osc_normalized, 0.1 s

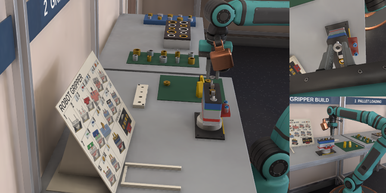R 339 40 168, 0 0 -100, -98 17 0, 21. Camera 729 1506 798, -9 -90 -43, -100 9 3

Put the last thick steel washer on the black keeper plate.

[0.001, 0.000, -0.011, 0.000, 0.000, 0.000, 1.00]
